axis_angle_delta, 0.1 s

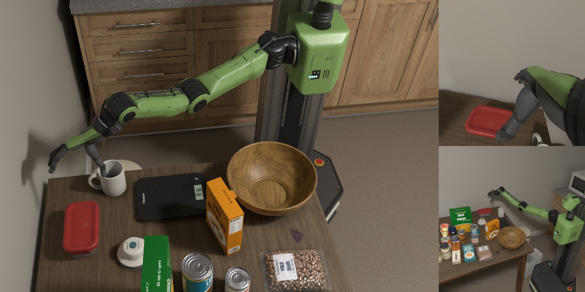R 490 -802 226, 44 -18 -88, -14 -98 13, 96, tips 15 -22 117, 21 116 118, 4 117 120, -13 117 115. Camera 1406 -569 1255, -68 12 -72, 15 99 2

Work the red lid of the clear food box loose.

position: 0.0 0.1 -2.3; rotation: -0.31 -0.72 0.62 0.4; thumb: 0.0 0.0 0.0; index: 0.0 0.0 0.0; middle: 0.0 0.0 0.0; ring: 0.0 0.0 0.0
